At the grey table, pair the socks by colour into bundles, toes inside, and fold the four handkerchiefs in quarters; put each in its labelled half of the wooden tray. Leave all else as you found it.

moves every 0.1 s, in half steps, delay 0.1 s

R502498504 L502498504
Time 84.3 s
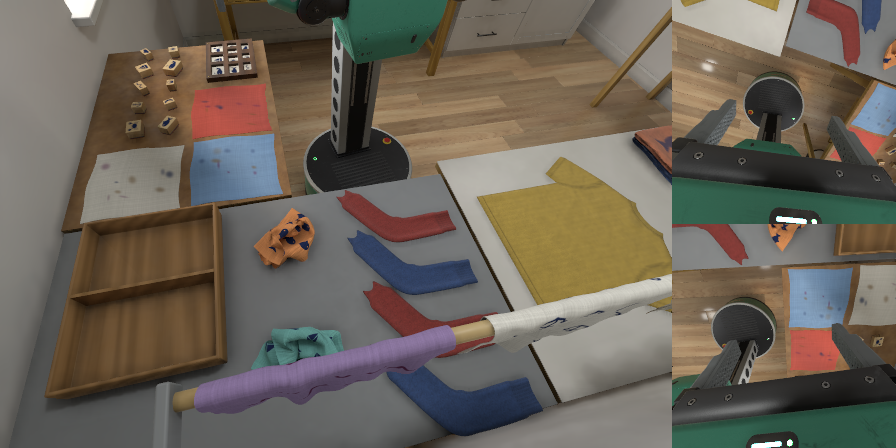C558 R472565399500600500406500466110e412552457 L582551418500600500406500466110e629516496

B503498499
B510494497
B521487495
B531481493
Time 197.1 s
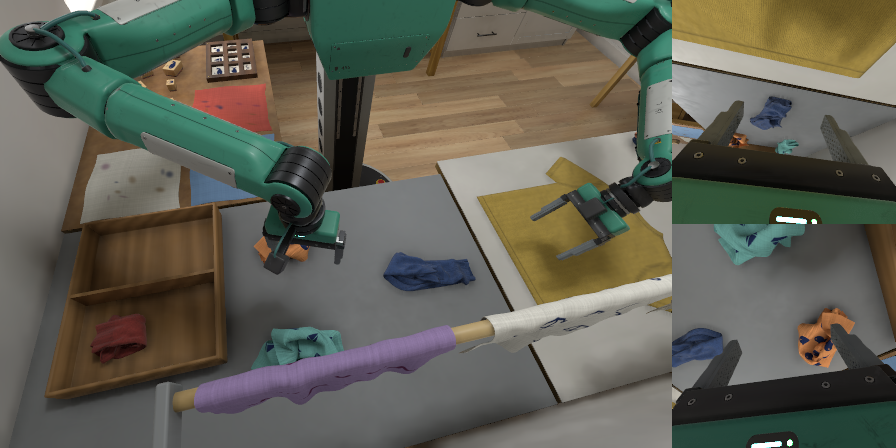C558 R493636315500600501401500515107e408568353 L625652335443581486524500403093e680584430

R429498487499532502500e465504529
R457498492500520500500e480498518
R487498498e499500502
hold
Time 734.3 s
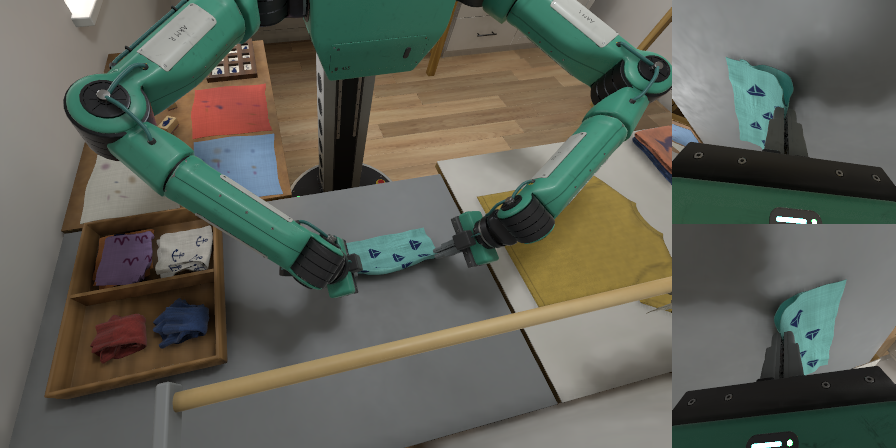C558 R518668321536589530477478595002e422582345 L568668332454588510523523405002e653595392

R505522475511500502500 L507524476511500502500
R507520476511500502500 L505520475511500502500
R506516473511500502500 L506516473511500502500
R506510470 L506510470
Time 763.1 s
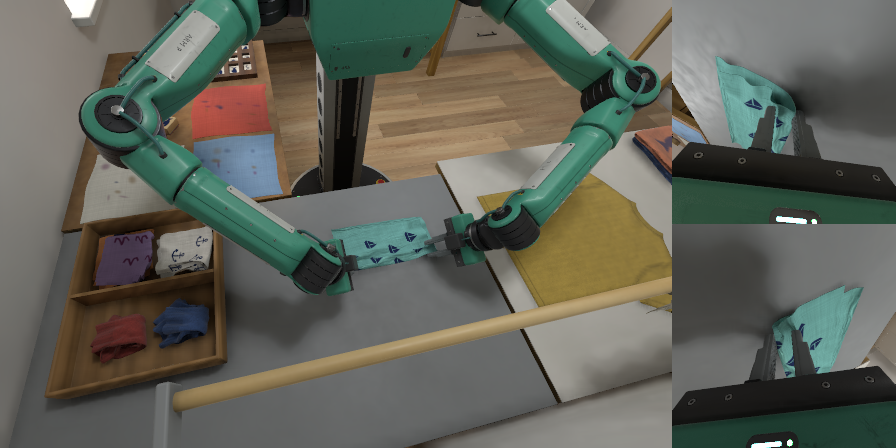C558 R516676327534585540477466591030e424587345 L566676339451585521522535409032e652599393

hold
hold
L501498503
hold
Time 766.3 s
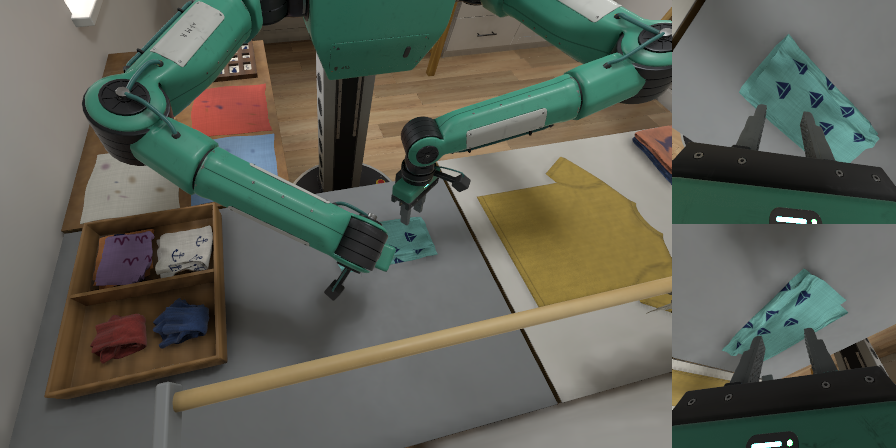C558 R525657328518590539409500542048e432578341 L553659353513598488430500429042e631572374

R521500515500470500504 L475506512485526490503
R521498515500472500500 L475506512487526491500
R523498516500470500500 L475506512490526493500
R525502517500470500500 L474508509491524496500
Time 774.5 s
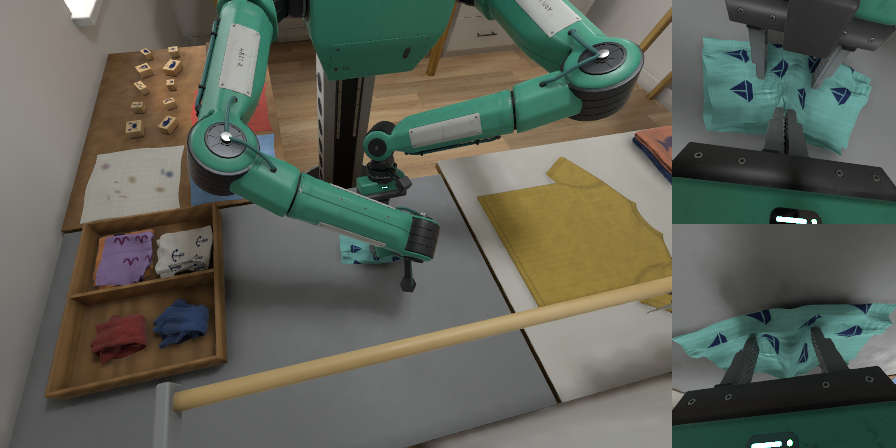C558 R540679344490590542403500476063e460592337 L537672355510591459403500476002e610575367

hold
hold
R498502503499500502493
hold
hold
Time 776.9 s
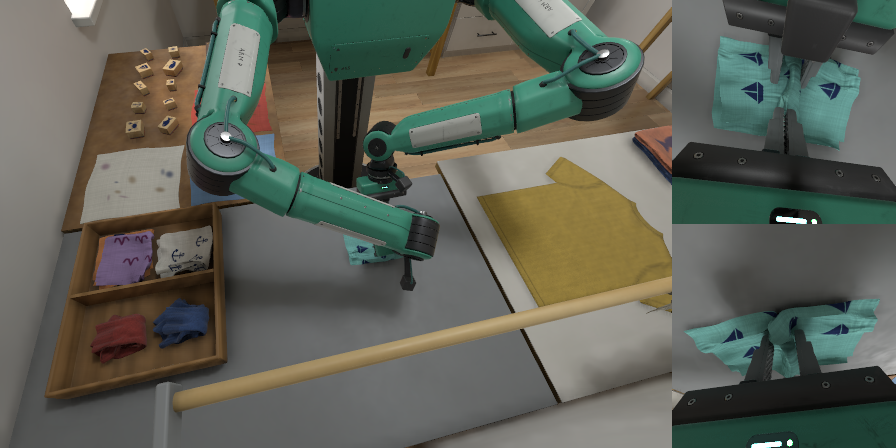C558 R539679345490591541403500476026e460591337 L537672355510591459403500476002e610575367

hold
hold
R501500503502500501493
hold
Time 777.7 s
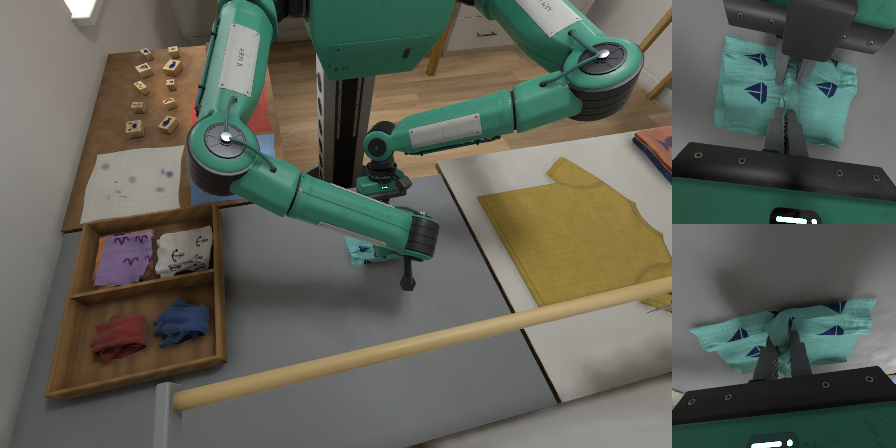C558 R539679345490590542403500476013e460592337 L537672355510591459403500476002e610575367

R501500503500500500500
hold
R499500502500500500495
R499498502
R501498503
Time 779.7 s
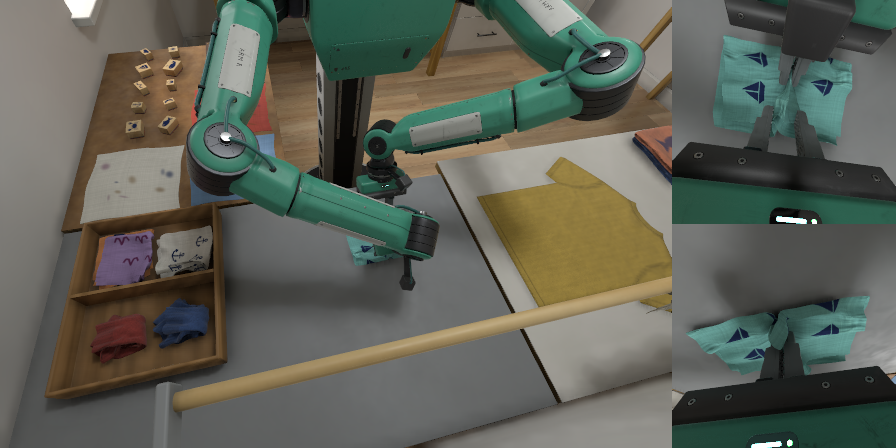C558 R539678345490590542403500477003e460591337 L537671355510591459403500476026e610575367

R499490502 L498470520
R499488502 L498472520
R502484501 L501472520
R502478501 L504474522
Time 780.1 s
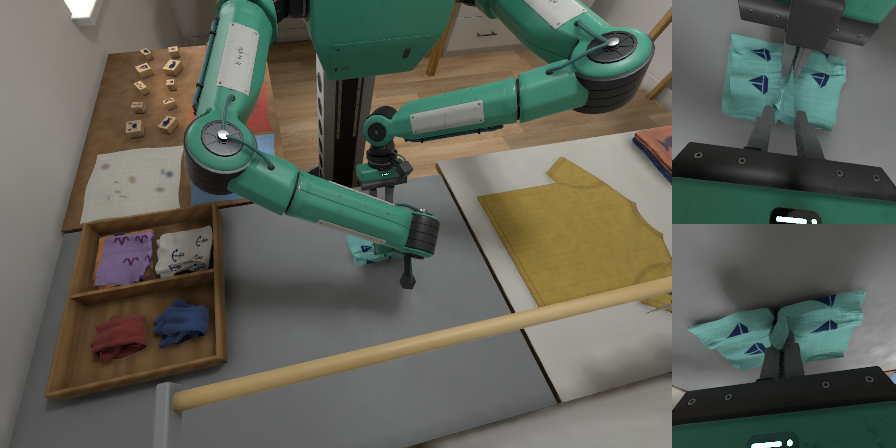C558 R539676345490590542403500477003e459591337 L536664359510591459403500476026e610572367

R501472503e499480497 L509476526
R501468503 L515478525
R501466503 L517480524
R501466503 L519482522
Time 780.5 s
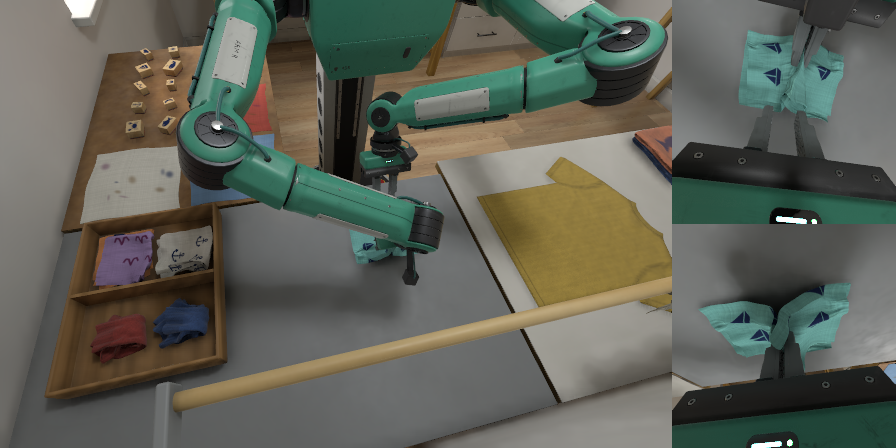C558 R539671345490590541403500477003e459587336 L538660364510591459403500476026e612568367

R501466503 L521482519502498501500
R502468501 L525482517503496499500
R502468501 L528482516503494499500
R501466503 L529482518504492501500
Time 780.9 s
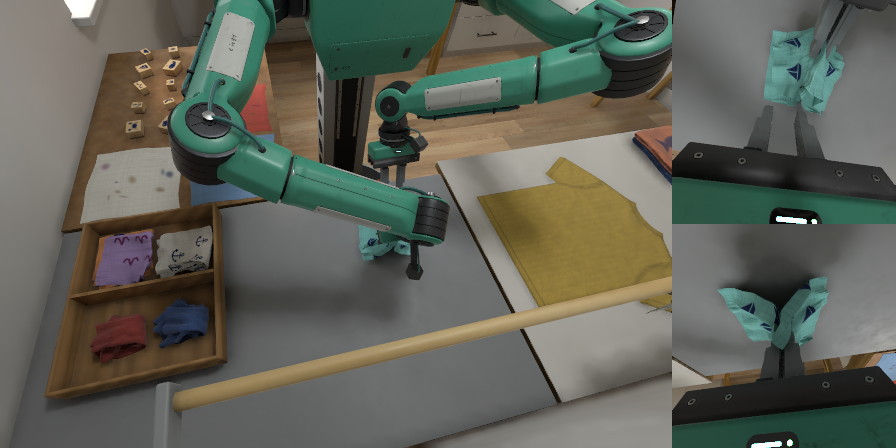C558 R539663345490590541403500477003e458583336 L543656369510591461403500474026e617565369

R501466503 L529486515506492502500
R499466502 L530488513504492501500
R499466502 L528490512504492501500
R499466502 L526492511503492502500
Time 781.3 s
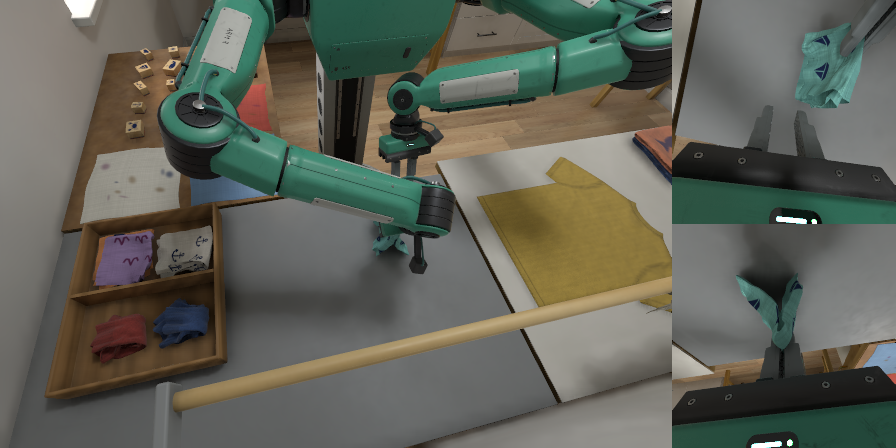C558 R539656345490590541403499477003e456579335 L550653372512593465405500468026e623563371

R499466502 L526494508503492502500
R499466502 L526494508503492499500
R497466501e496476499 L525496510503492499500
R494468501e497478498 L523498509502492501500
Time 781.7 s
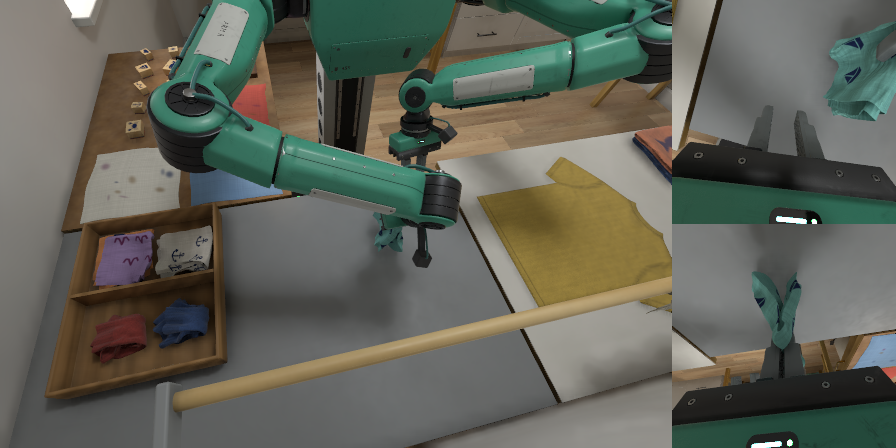C558 R539649345489590541403499476003e455576335 L555651373513594468407500463026e630562374

R496478502 L514498505502494501500
hold
hold
hold
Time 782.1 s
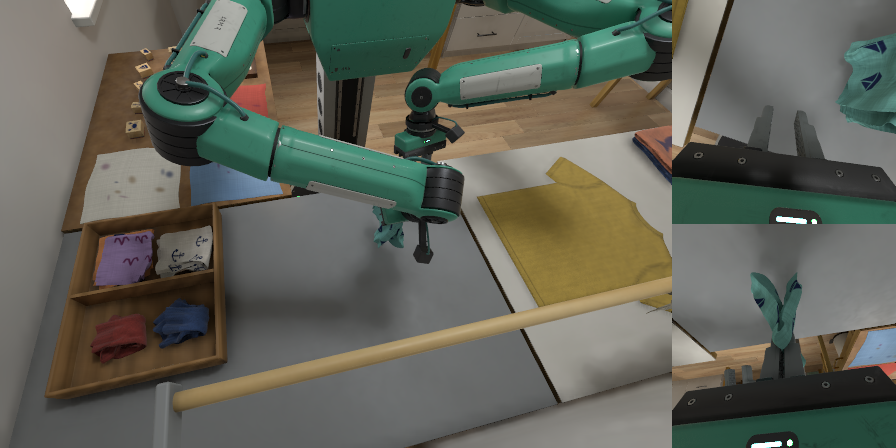C558 R538645345489590541403499476003e454572335 L558651374513594469409500459026e633562376

hold
hold
L501498503
hold
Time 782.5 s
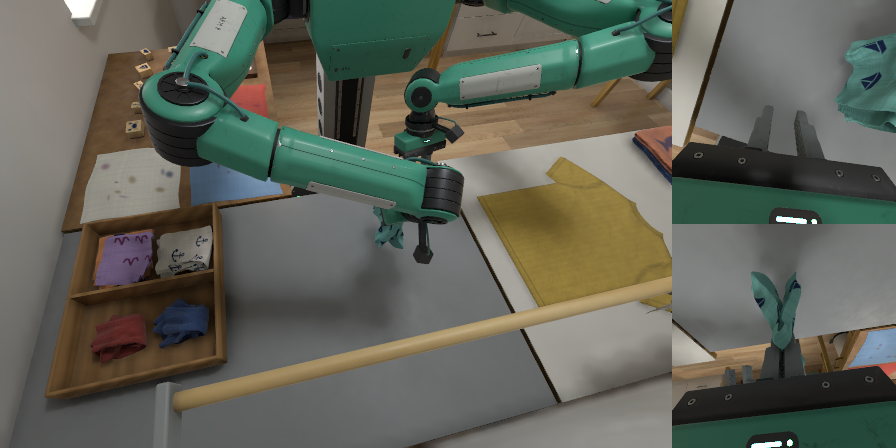C558 R538645345489590541403499476003e454572335 L558651374513594469409500459026e633562376

hold
hold
hold
hold
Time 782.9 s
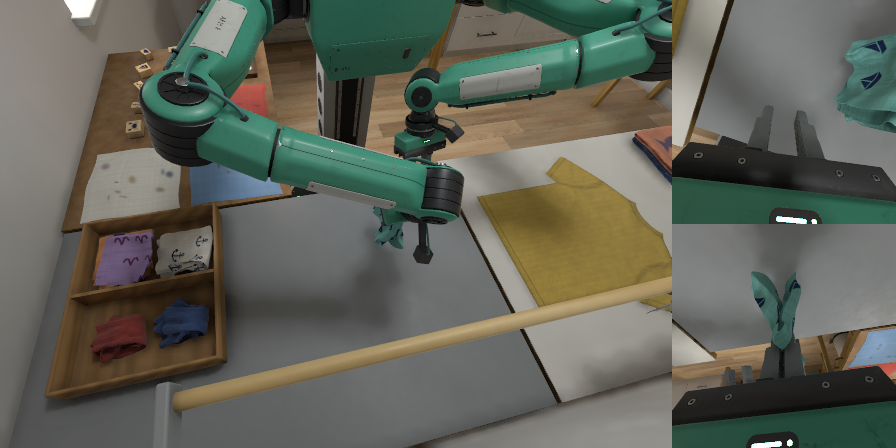C558 R538645345489590541403499476003e454572335 L558651374513594469409500460026e633562376

hold
hold
R480486498500504500500
R457474495500508500500
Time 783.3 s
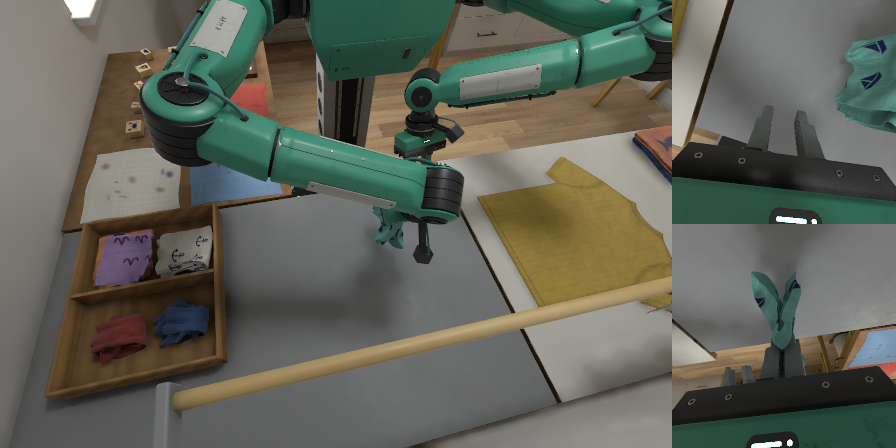C558 R538645345489590542403499477003e454572335 L558651374513594469409500460026e633562376

R450472495499510497500
R449474496500512500500
R449478496500512500500
R450482495500514500500
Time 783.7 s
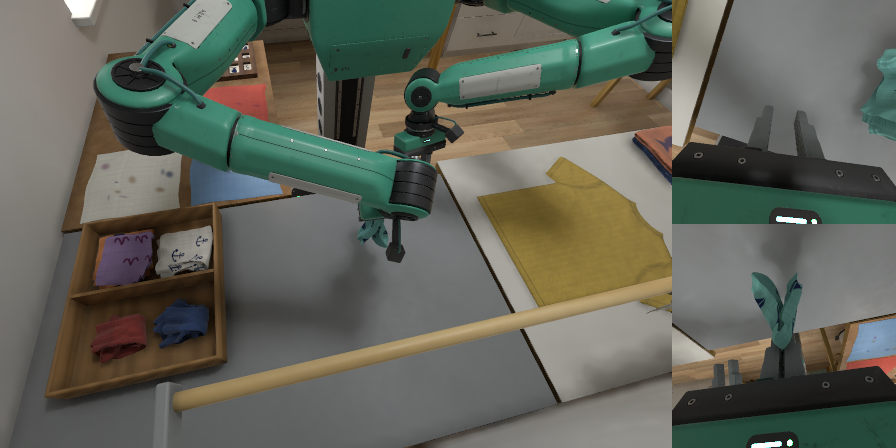C558 R527639343494591542401500485003e442570338 L558651374513594469409500460026e633562376

R452486496500514500500
R449490496502516501500e448492520
R449492496502518501500
R449492496500518500500
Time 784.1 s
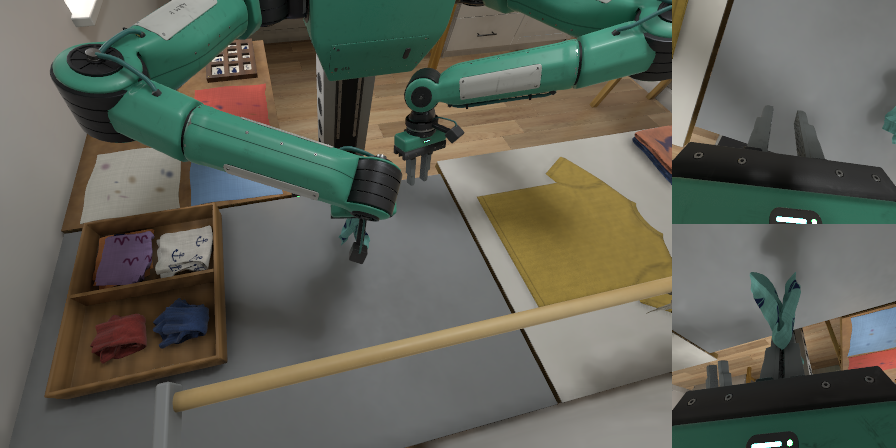C558 R515637341499590543400500497003e429568342 L558651374513594469409500460026e633562376

R449492496499520502500
R448492498499522502500
R448492498500522500500
R448494498500522500500e445496535
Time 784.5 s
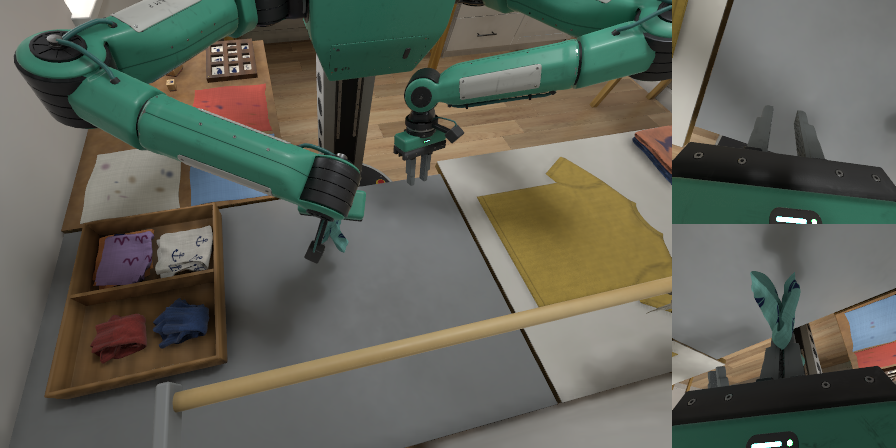C558 R504636340505591542401500513003e416567348 L558651374513594469409500460026e633562376

R448494498500524500500e449496535
R448494498500524500500e450500538
R448496498500524500500e450500541
R448496498500526500500
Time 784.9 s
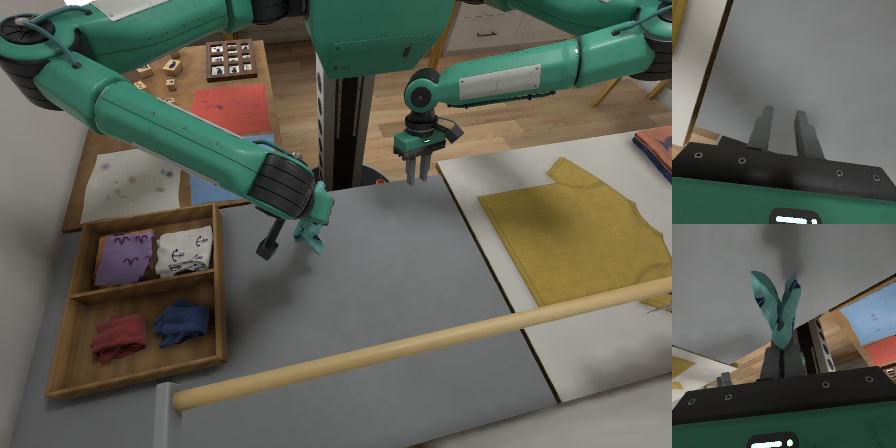C558 R492635338513591540405500531003e404567356 L558652374513594469409500460026e633562376

R448494498500524500500
R448496498501524503500
R448496498501524503500
R449498496500524500500
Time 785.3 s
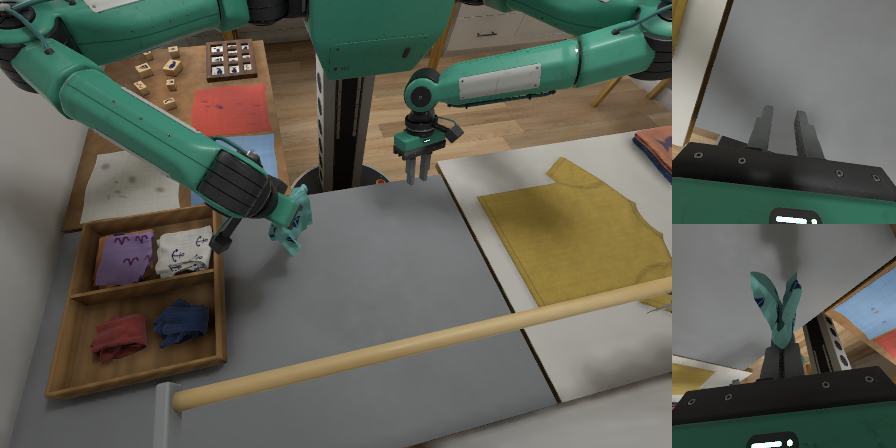C558 R480634337520591537413499549003e393568366 L558651374513594469409500460026e633562376

R449498496500522500500
R448498498500522500500
R448498498500524500500
R448498498499524502500
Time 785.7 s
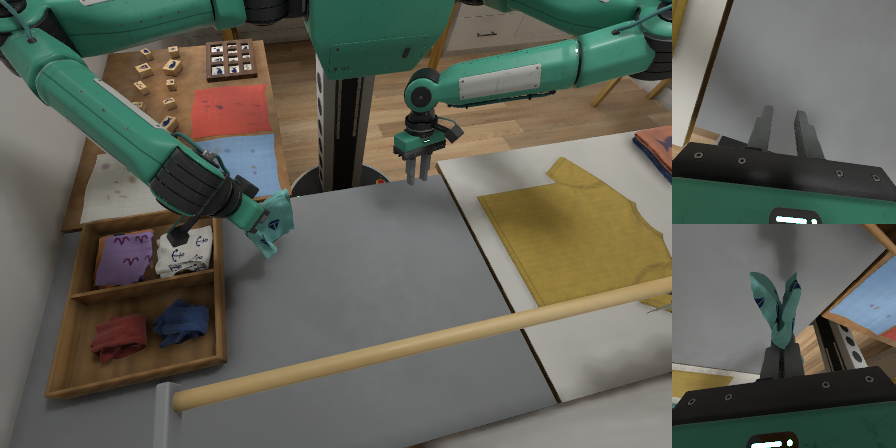C558 R469634336526590534421499561003e384569377 L558651374513594469409500460026e633562376

R446498497499522502500
R446498497500524500500
R448500498500524500500
R448500498500522500500
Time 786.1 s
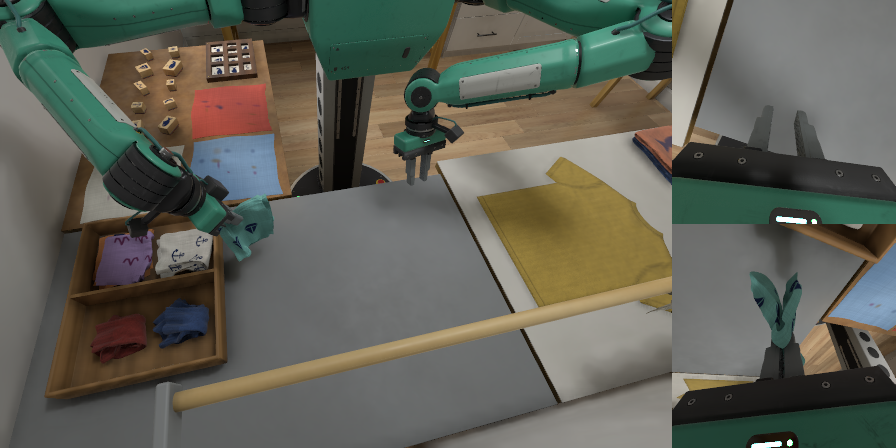C558 R455634334532591528436499577003e377571388 L558651374513594469409500460026e633562376

R448498498500522500500
R449498496499522502500
R449500496499522502500
R448500498500520500500
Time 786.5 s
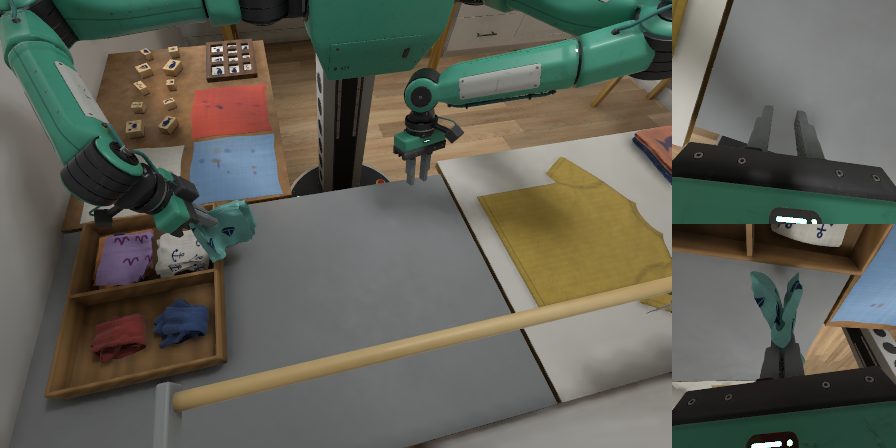C558 R443635333536591522450500586003e373572397 L558651374513594469409500460026e633562376

R448500498500518500500
R446500497500518500500
R445502496499518502500
R442504496499516502500
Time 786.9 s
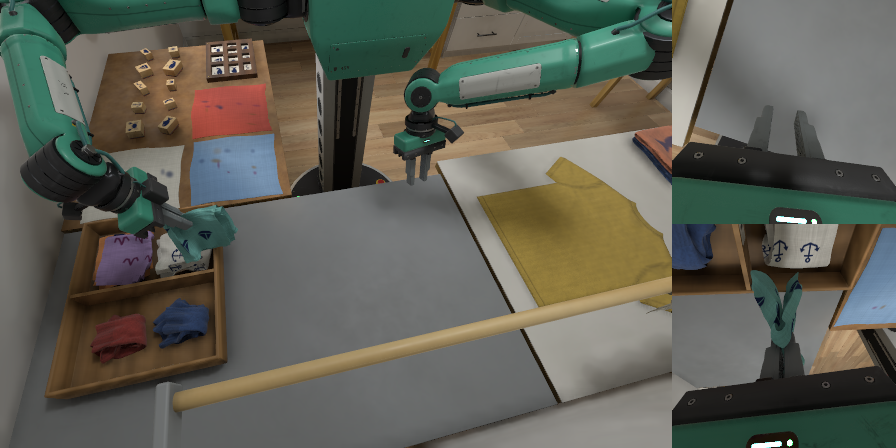C558 R431635331539591516463500593003e370573406 L558651374513594469409500460026e633562376

R440508495500516500500
R439514494500516500500
R449518496499512502500
R464524499499508502500
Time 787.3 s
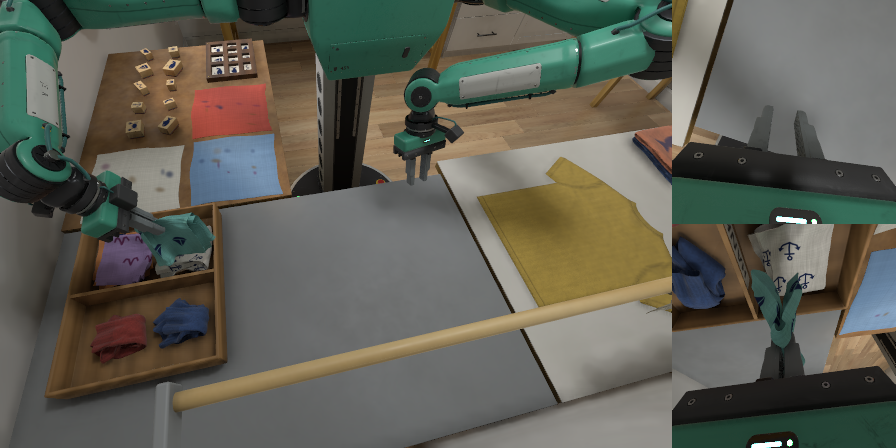C558 R419638330541591512473500596003e368574412 L558651374513594469409500460026e633562376

R483534500
R496542502
R502528501
hold
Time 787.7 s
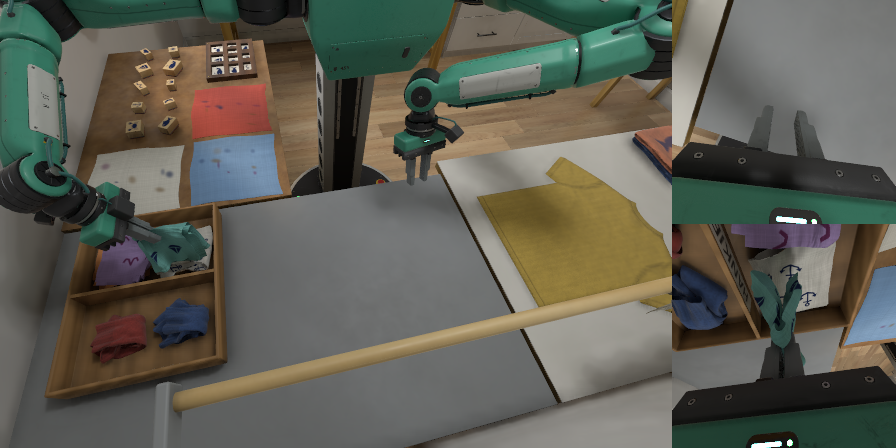C558 R414646329541591510476499597003e368574412 L558651374513594469409500460026e633562376

R502498504
R502496504
hold
hold
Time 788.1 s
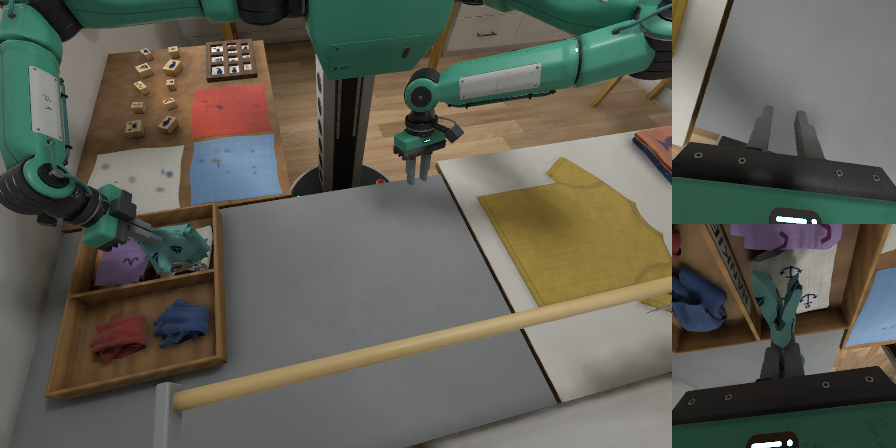C558 R414647329541591510476500597003e368574412 L558651374513594469409500459026e633562376

hold
R503496502
hold
hold
R502496501
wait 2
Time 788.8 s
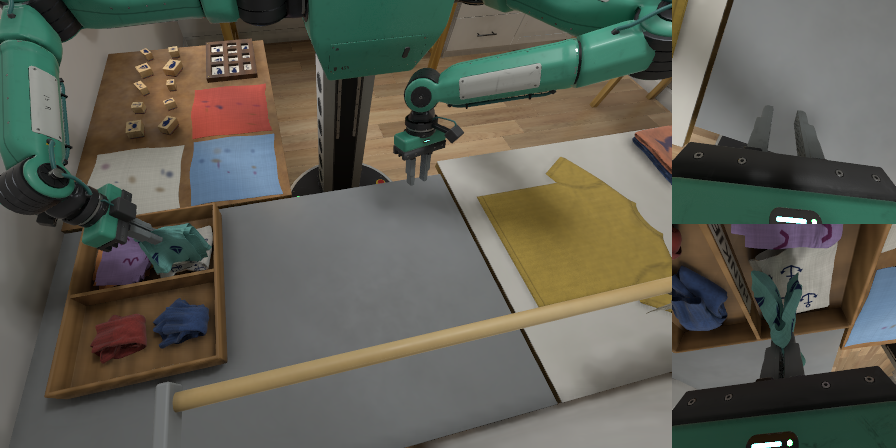C558 R414647329541591510476500597003e368574412 L558651374513594469409500460026e633562376

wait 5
R498510499
R496522495
R496526499498500499500
R497526508496500499500
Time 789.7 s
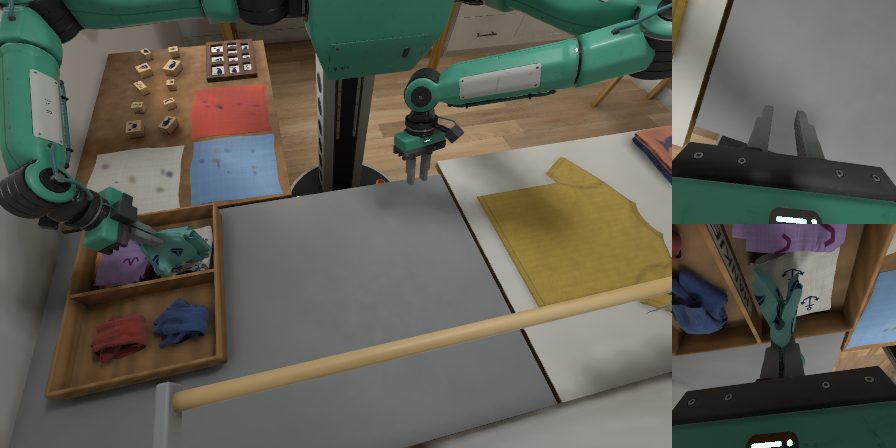C558 R414649328541591510476500597003e368574410 L558651374513594469409500460026e633562376

R499526516496500499500
R499524519494500498500
R496522519493500500500
R496522519493502500500
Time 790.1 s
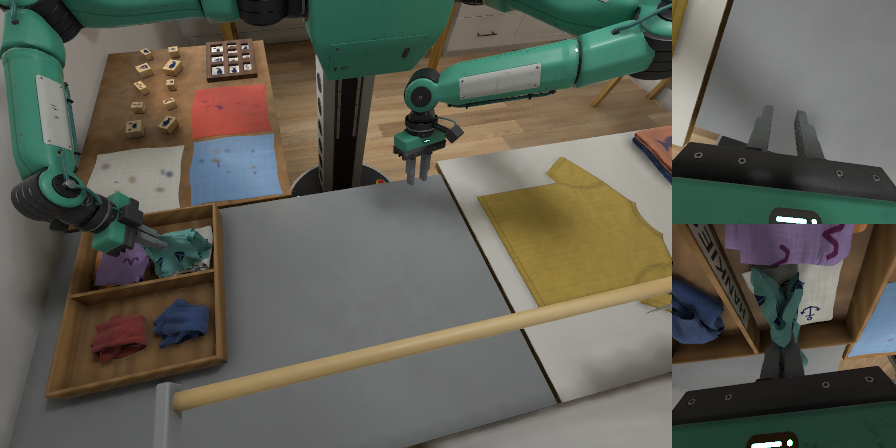C558 R413655330542591507476503597003e368574412 L558651374513594469409500460026e633562376

R499524519494500498500
R499524519494500498500e498506511 Le501500498
R498522518494500498500e500508514
R498520518494500498500
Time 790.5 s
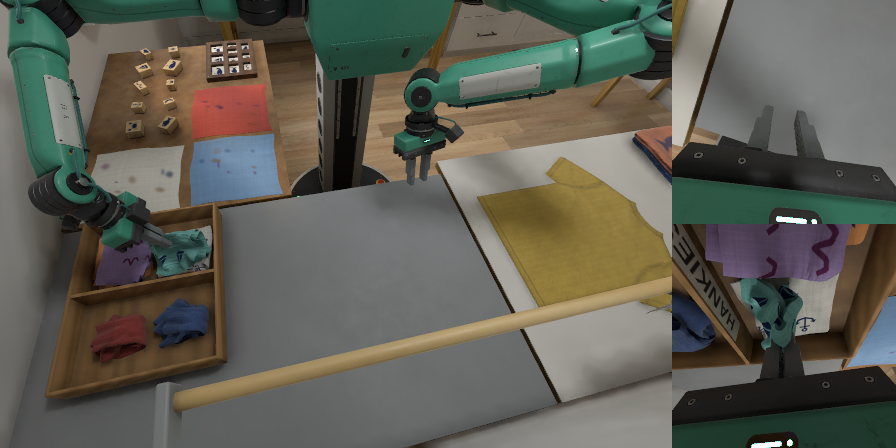C558 R412661334543590503476508597003e367574416 L558651374513594469409500460026e633562376

R498522520494500498500
R498522520494500498500
R496522519
R495522521497500501500
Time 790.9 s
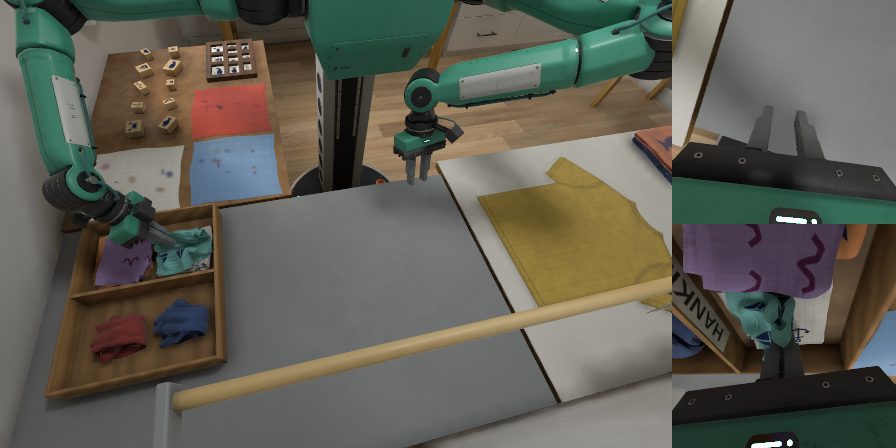C558 R411667338544590499477513596003e366575420 L558651374513594469409500459026e633562376

R497520522
R498518520
R498510513
hold
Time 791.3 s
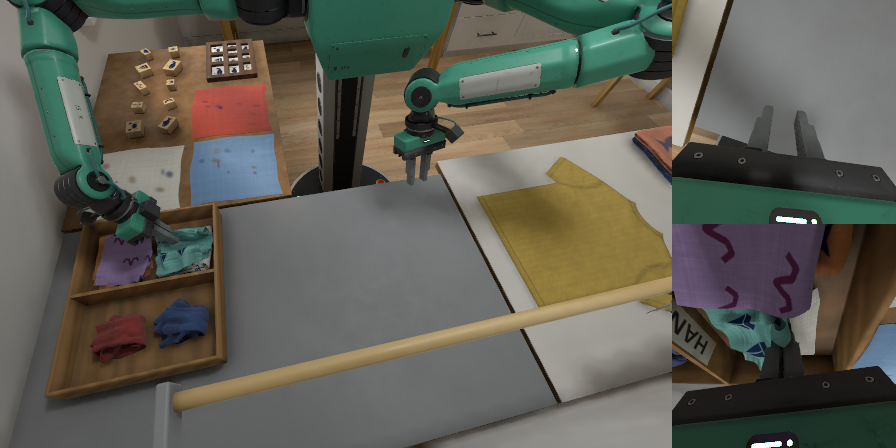C558 R410671341544590498476514596003e366574422 L558651374513594469409500460026e633562376

hold
R502498501
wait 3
R502498504
hold
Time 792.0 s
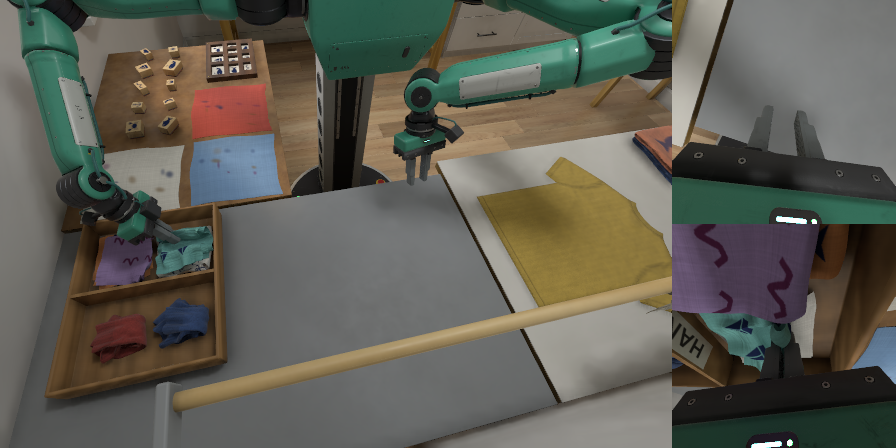C558 R410672342544590498476514596003e366574422 L558651374513594469409500459026e633562376

hold
R502498501
hold
R499498504504500501511
R498498511512500504500
R499496516517500504514
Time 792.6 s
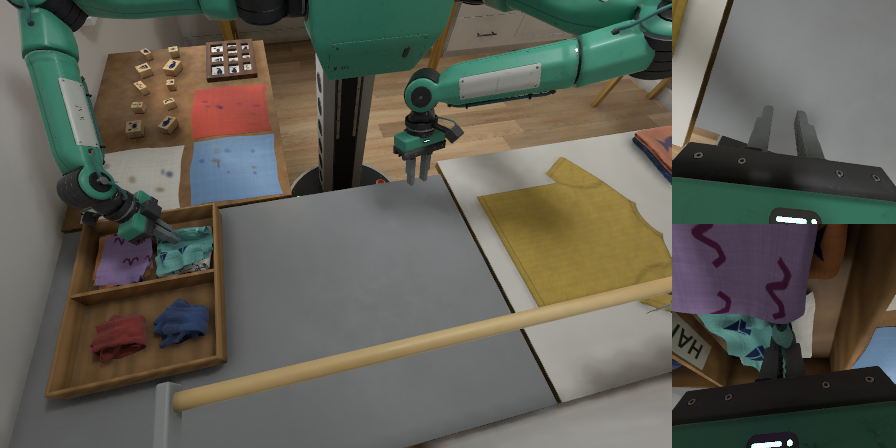C558 R410673343544590498476513596004e366574421 L558651374513594469409500460026e633562376

R498496518521500505500
R498496518521500505510
R499494516518500505500
R499494516515500503500
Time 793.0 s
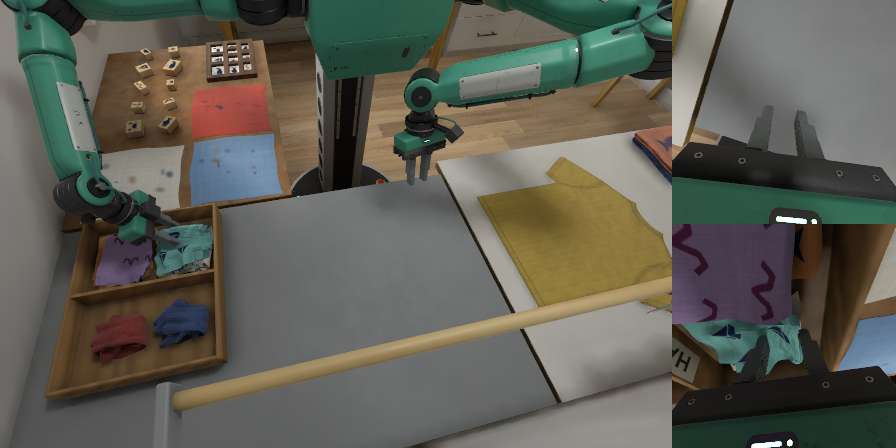C558 R409672346540591512476497597037e367574417 L558651374513594469409500459026e633562376

R500496514509500501500
R500498510504500501500
R501498506502500501500
hold
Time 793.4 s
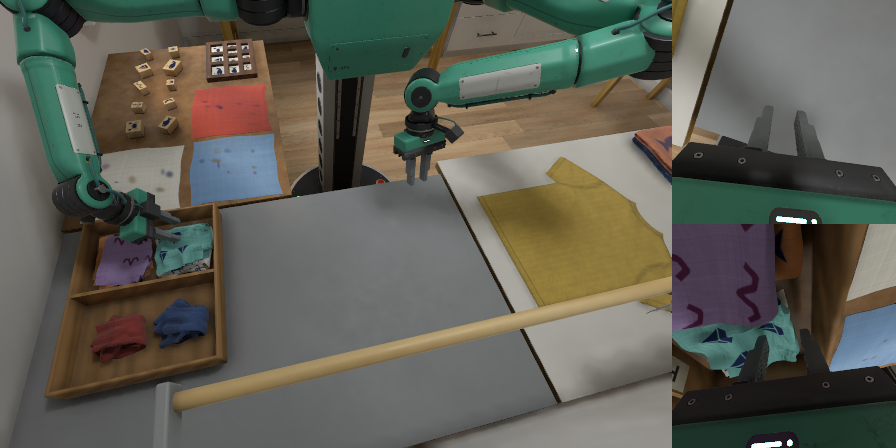C558 R408672349539590519476489597037e367574416 L558651374513594469409500460026e633562376

hold
R502480501
R502462501
R502456501
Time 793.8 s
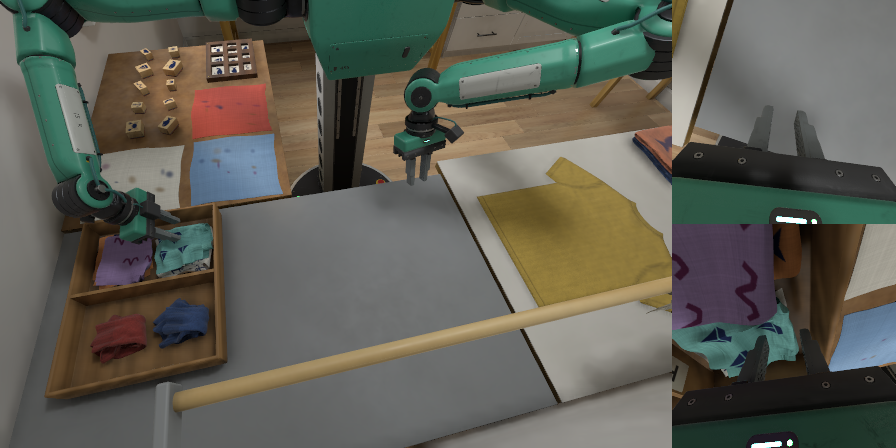C558 R409671348539590520477489597037e367574417 L558651374513594469409500460026e633562376

R502460501
R505462496498500499500
R508462488494500498500
R511462484491500499500
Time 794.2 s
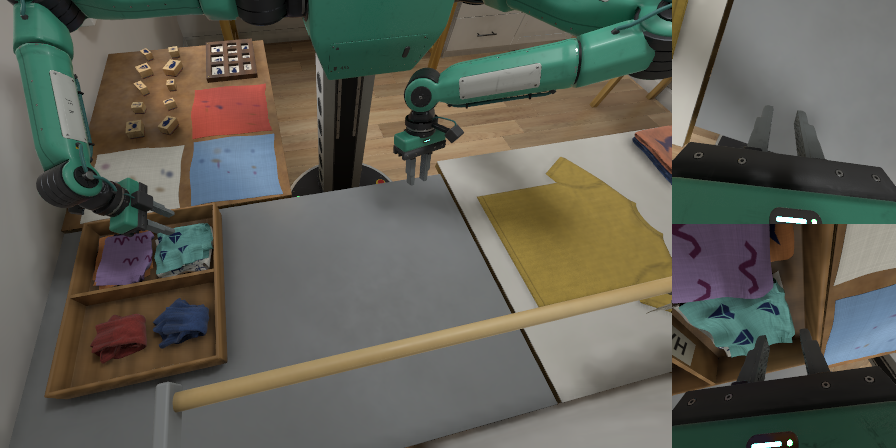C558 R409663348539590519477489597037e366574421 L558651374513594469409500460026e633562376

R514464480491500499500
R514466476491500499500e502508497
R515468474489500498500
R510480485
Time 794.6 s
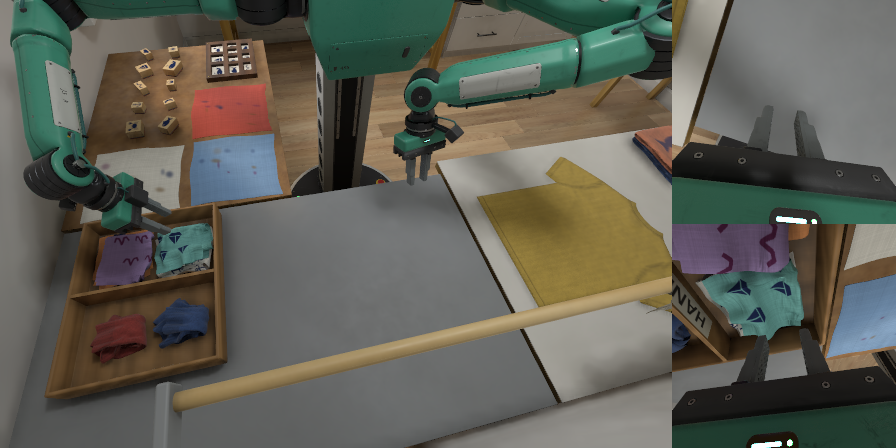C558 R411654343540591513476496597037e366574422 L558651374513594469409500459026e633562376

hold
R502498501
hold
R501502506499500502505
R496522524498500511500
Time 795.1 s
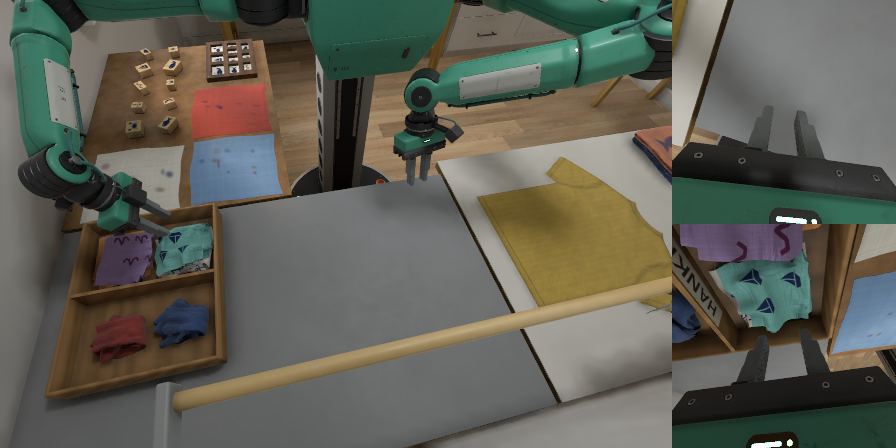C558 R412652341541591511476499597037e366575422 L558651374513594469409500460026e633562376

R492544540495500521500
R494552537494500520500
R497548522495500514500
R499544512499500509500
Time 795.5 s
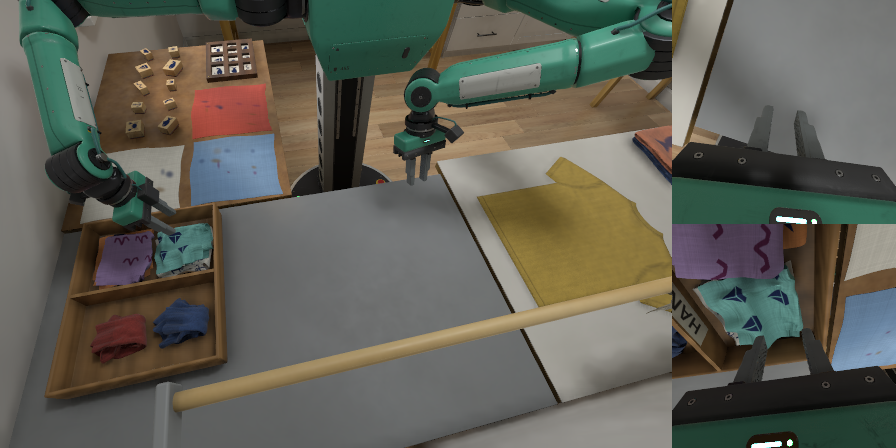C558 R411661347530595507477500597042e366574425 L558651374513594469409500459026e633562376

R501540506500500507500
R499522504499500504500
R501504503
hold
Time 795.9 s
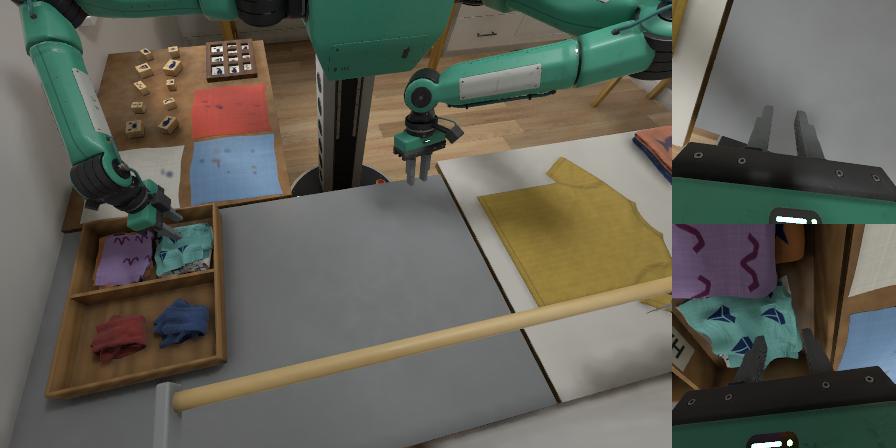C558 R411669348525597507477499597042e366574423 L558651374513594469409500459026e633562376

hold
R502506501
R502516501
R501518503
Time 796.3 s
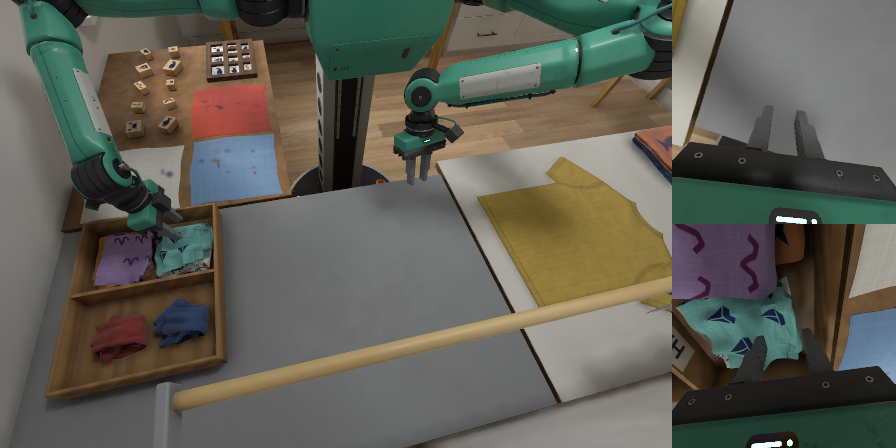C558 R411670348525597506477500597042e366574422 L558651374513594469409500460026e633562376

R501518503
R501518503
R501516503
R502508501
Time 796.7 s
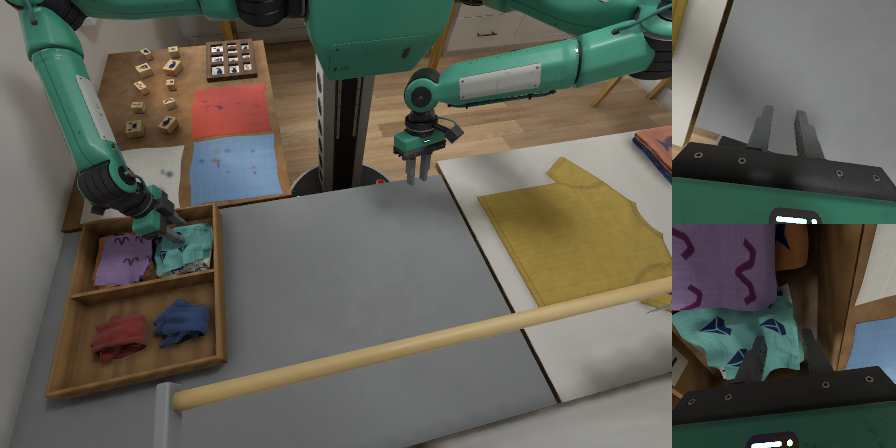C558 R411675348525597507476499597042e366574420 L558651374513594469409500459026e633562376

hold
hold
R502498501500500500497
R503498499500500500494
